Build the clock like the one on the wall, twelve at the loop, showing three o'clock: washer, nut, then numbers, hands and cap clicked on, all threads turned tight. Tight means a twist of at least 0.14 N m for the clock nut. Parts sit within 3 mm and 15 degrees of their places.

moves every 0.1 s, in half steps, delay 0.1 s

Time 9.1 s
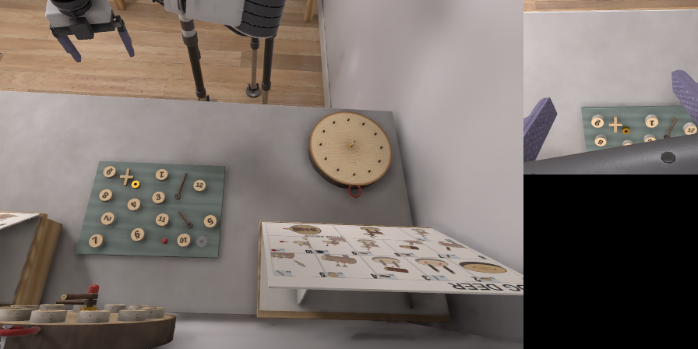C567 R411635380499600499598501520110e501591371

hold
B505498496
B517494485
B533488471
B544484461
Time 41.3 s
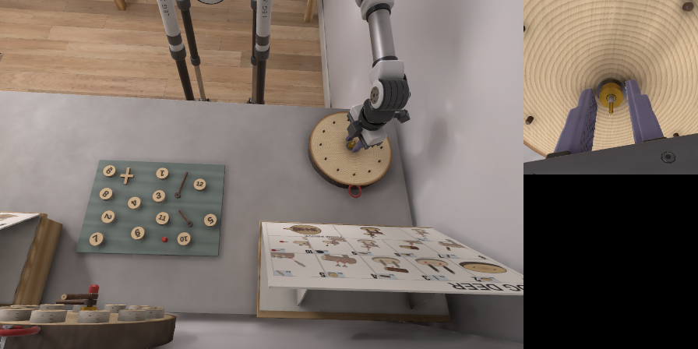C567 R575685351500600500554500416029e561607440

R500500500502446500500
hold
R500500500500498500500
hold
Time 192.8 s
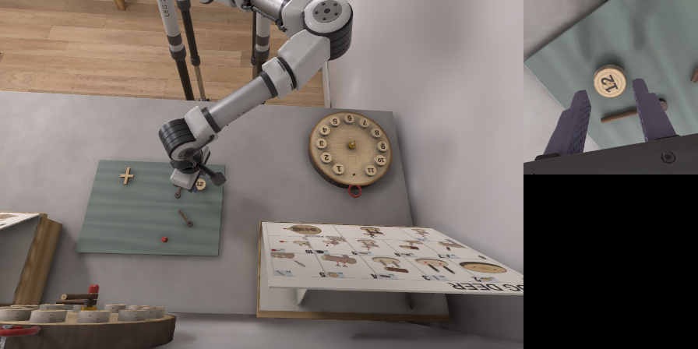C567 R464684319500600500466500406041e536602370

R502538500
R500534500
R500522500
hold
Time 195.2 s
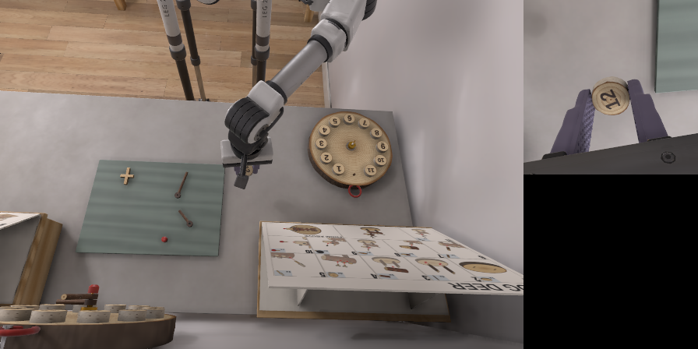C567 R504670322500600500400500505033e554600399

R642502511500602500500
R642500511500602500500
R642500511498602500500
R644500512498602502500
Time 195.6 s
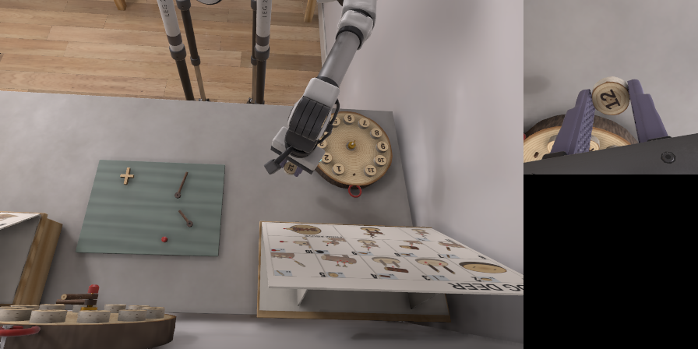C567 R533670325500600500427500568033e559604412

R642500511500604500500
R642500511498604500500
R638500511498600500500
R618504510498590500500
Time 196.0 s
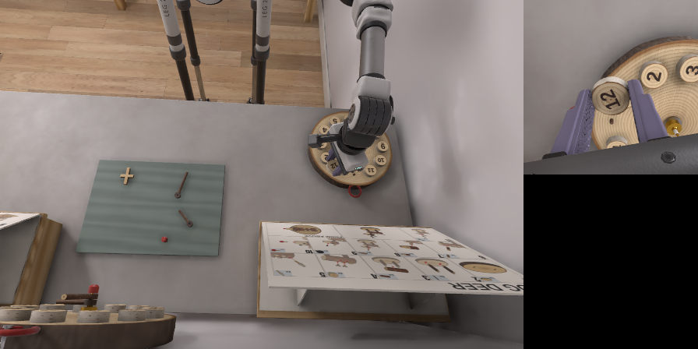C567 R561671327499600500487500599033e560608419

R588506507498576498500
R554508503500546498500
R528506501500520498500
hold
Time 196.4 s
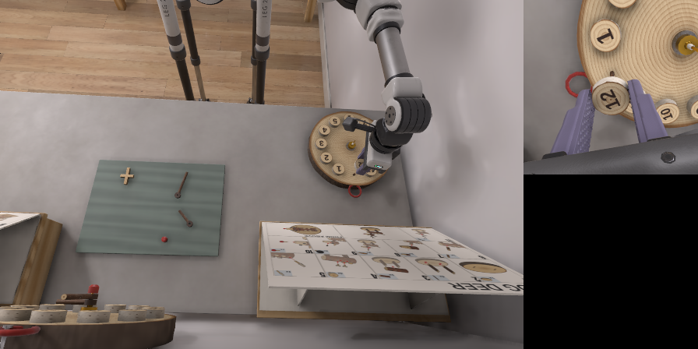C567 R574672328500600500523500597033e560610418

R502502500
hold
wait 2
R498528500
R498556500
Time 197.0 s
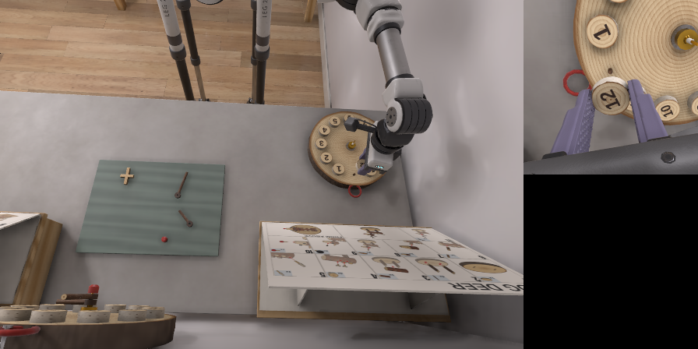C567 R575672328500600500523500597033e560610419

R498566500
R498552500
R500532500
R500520500
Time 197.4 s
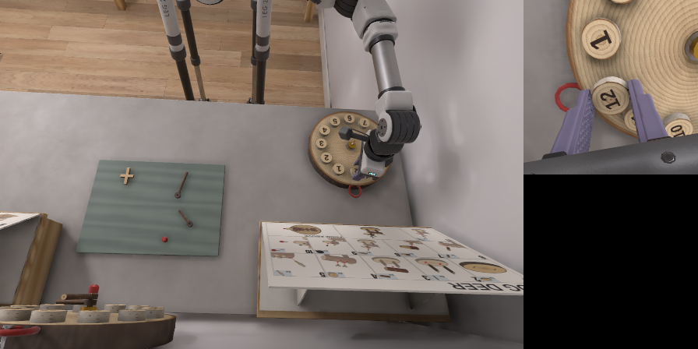C567 R574684328500600500523500597033e561616418

R500510500
hold
hold
hold
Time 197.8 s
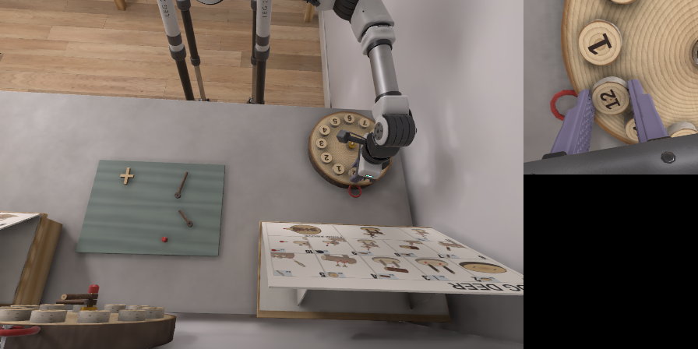C567 R574686329500600500523500597033e561616418

R500512500
R500524500
R500526500
R500524500
hold
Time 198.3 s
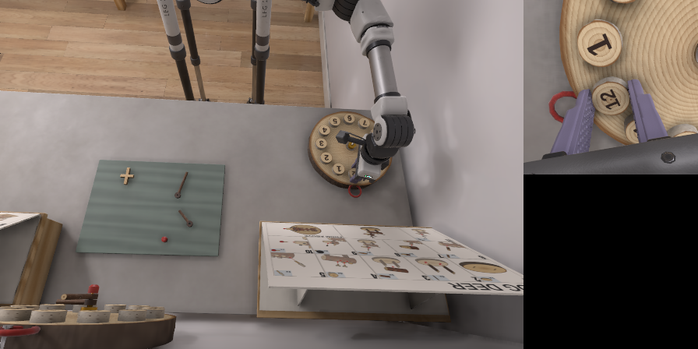C567 R574687328501600499523501597033e561617418

hold
hold
R498510500
R498500500
R498496500
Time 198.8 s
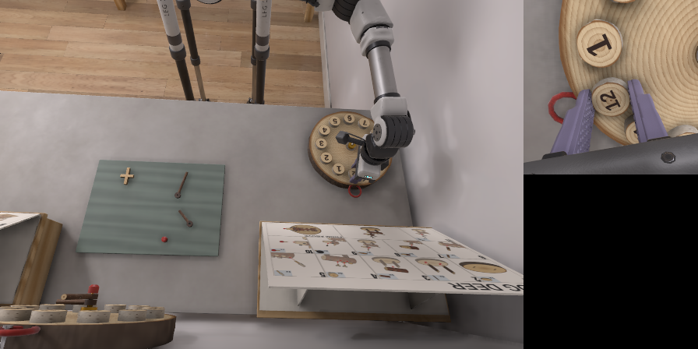C567 R574687328501600499523500597033e561617418

hold
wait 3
R500496500502500500510
R500496500502500500508
hold
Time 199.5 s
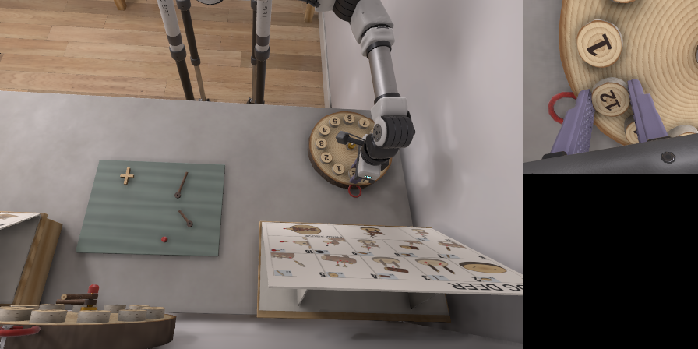C567 R574687328500600500523500597037e561617418

hold
hold
hold
hold
hold
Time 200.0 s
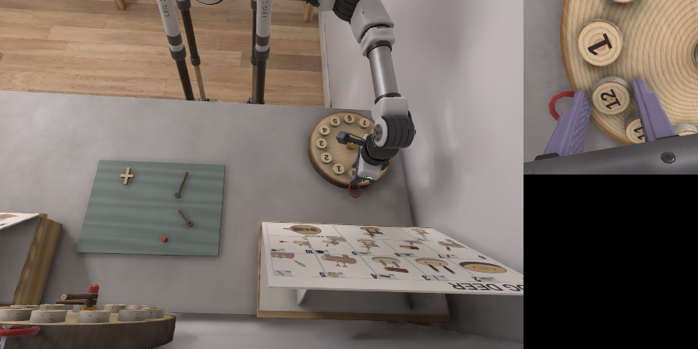C567 R574687328500600500523500597041e561617418

hold
R500486500
R496468500
R482444495498506500500
R461432488500512502500
R423442476500516500500
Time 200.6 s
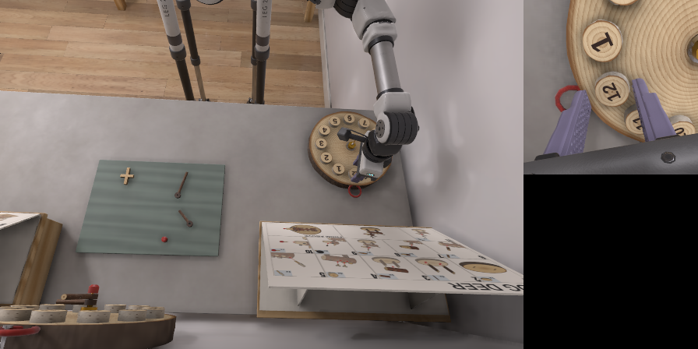C567 R572679328500600500525500597041e560612418

R390464464500518500482
R372486459500518500500
R370496459502516500500
R368500457500516500500e485504439
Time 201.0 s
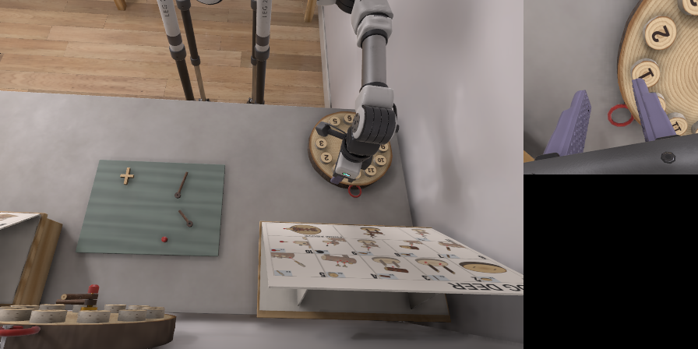C567 R551672321500600500537500593041e559608410

R368502457500518502500
R370500457500518502500
R370500459500518502500
R368500457500516500500
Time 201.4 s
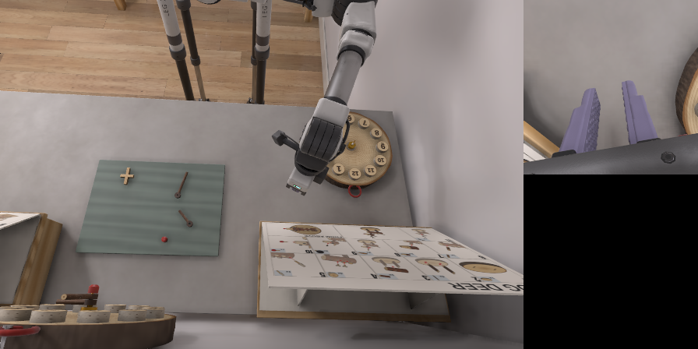C567 R525672312500600500547500588023e554609396

R368502457500516500500
R370500457500516500500
R370500457500518500500
R370502457500518500500
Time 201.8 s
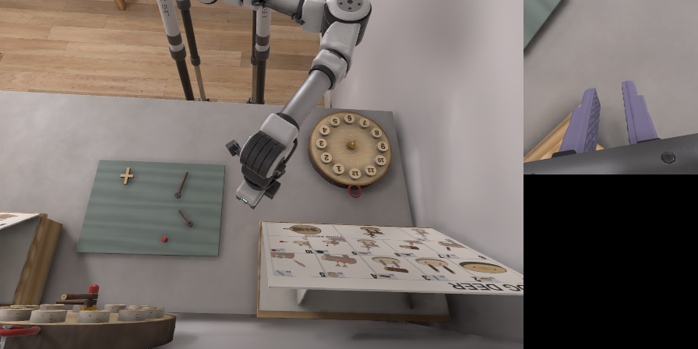C567 R498672304500600500557500582023e544609379

R368506457500518500500
R372516457498516502500
R378526460498516502500
R403544469500516502500
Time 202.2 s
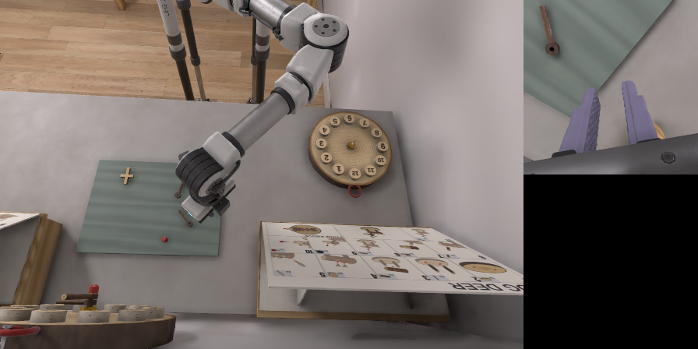C567 R472674296500600500566500575023e530611363

R433552478500514500500
R468546490
R488528495498504500500
R500514500
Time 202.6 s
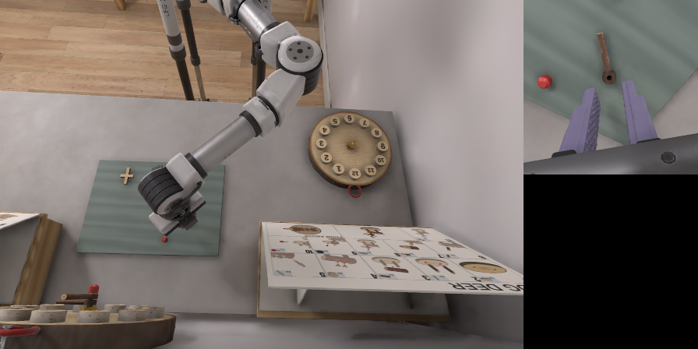C567 R460683292500600500572500569023e523615357

hold
hold
hold
R502516500500502500500
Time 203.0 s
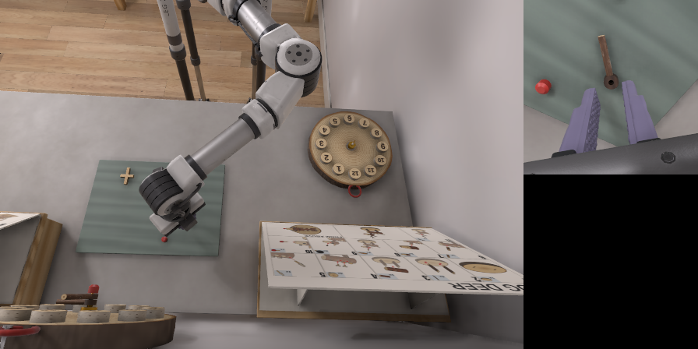C567 R460685292500600500572500569023e523615357

R502532500500506500500
R500542500
R500538500
R500524500
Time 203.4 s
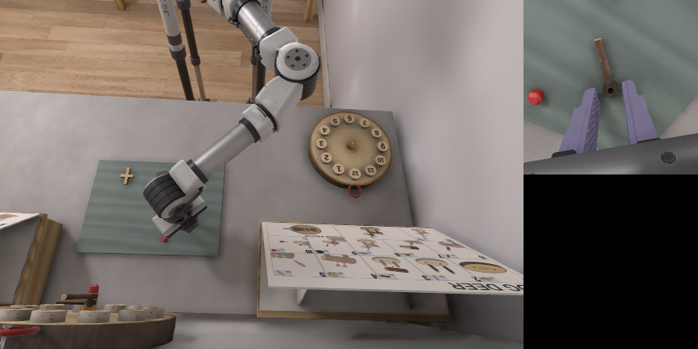C567 R460691292500600500574500567023e522619357

hold
hold
R500502500500500500484
hold
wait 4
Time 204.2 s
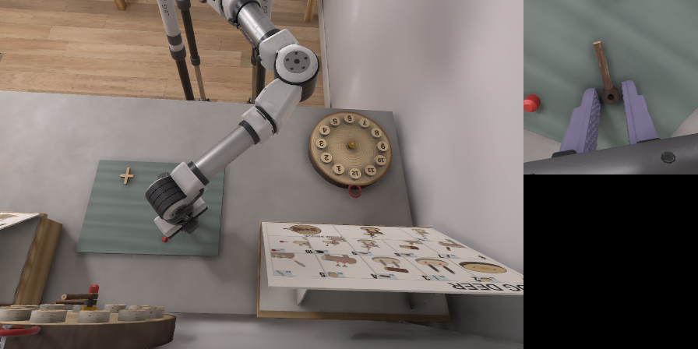C567 R460692292500600500574500567023e522619357

hold
hold
hold
hold
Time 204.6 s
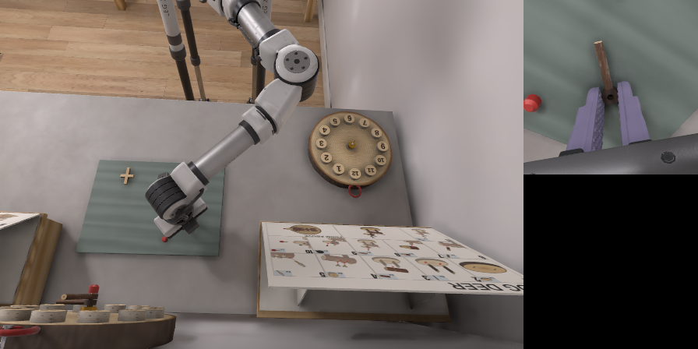C567 R460692292500600500574500567015e522619357

R500486500
R502468500
R514436507500492500500e515476511
R533418518500482500500e531462524
